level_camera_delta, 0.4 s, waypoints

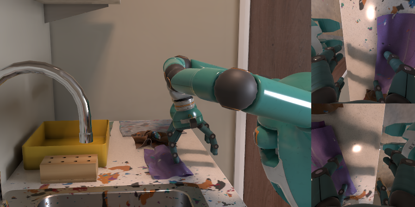R 114 366 1237, 22 98 3, 97 -22 11, 99, tips 0 -59 145, 12 58 147, -12 57 146. L 118 369 1122, 21 98 3, -97 21 -10, 101, tips 0 60 145, 12 -58 147, -12 -58 147. Base. Camera 412, 0 18 98, 100 1 0

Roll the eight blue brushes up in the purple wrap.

R502500500500500500501t500500500i500500500m500500500 L502501500500500500499t500500500i500500500m500499500 B500500500
